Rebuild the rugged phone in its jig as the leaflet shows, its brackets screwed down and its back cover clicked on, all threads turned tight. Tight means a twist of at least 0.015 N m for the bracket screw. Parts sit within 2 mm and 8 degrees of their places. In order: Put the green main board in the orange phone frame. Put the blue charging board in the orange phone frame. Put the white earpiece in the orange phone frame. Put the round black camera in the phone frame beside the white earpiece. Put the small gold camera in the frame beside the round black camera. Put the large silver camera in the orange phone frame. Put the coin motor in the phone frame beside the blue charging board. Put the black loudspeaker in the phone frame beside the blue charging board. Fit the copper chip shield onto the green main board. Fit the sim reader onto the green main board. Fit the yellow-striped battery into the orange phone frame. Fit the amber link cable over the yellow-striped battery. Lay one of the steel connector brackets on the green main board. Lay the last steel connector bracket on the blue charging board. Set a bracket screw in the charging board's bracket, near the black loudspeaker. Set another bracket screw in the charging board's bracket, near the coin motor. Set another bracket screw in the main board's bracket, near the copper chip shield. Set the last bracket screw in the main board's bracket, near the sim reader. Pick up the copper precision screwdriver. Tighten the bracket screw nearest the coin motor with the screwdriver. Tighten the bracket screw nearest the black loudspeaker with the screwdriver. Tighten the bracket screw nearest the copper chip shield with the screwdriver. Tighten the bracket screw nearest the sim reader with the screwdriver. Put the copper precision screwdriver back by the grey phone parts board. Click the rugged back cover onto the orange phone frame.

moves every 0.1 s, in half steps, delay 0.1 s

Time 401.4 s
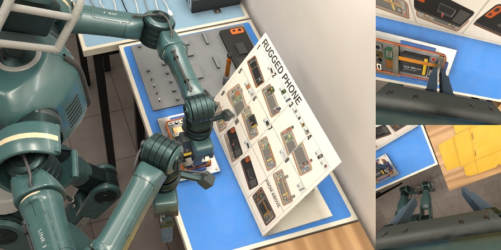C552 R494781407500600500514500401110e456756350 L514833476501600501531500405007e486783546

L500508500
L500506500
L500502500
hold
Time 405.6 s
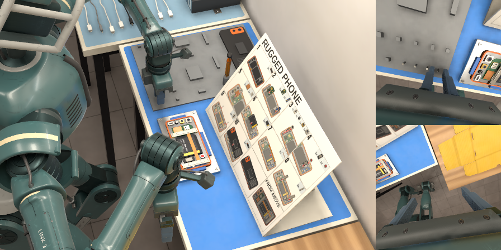C552 R494781407500600500514500401110e456756350 L488836532500600500531500405018e453781598

L500500500500500500497
hold
hold
L500500500500500500485
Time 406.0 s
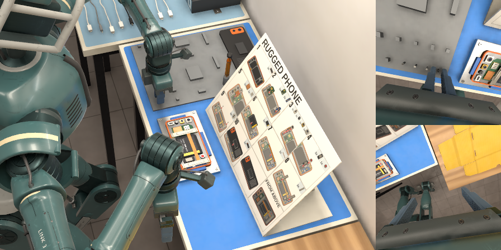C552 R494781407500600500514500401110e456756350 L488837532500600500531500405015e453781598

hold
hold
hold
hold
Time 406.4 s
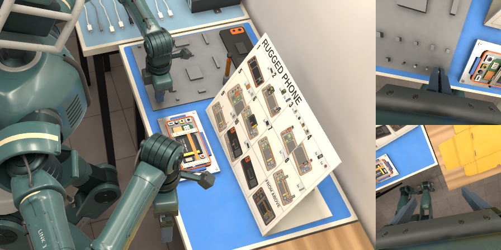C552 R494781407500600500514500401110e456756350 L488837532500600500531500405004e453781598

hold
L500492500
L502482496
L512472483
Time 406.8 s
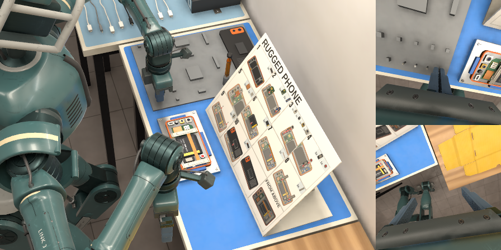C552 R494781407500600500514500401110e456756350 L488835532500600500531500405003e453781598

L524472465
L538482442
L531492454
L512498481
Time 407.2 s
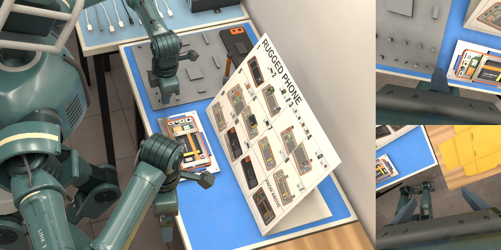C552 R494781407500600500514500401110e456756350 L494831523500600500531500405000e461781593

hold
L500500500
hold
hold
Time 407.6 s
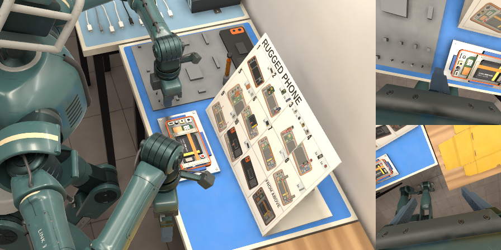C552 R494781407500600500514500401110e456756350 L494831522500600500531500405000e463781590

hold
hold
hold
hold
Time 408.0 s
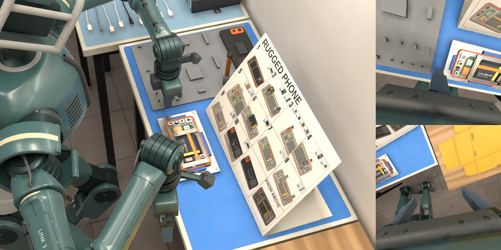C552 R494781407500600500514500401110e456756350 L494831522500600500531500405000e463781590

hold
L499500502500508500520
L498500504500520500500
L496500505500540500500
L495502507500558500500
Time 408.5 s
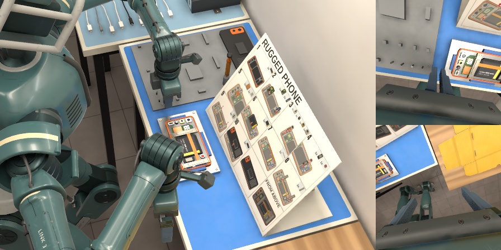C552 R494781407500600500514500401110e456756350 L494831523500600500524500403012e463781591

L494502508500578500500
L492502509500590500500
L492502509500598500500
L493502510500598500500e493484510
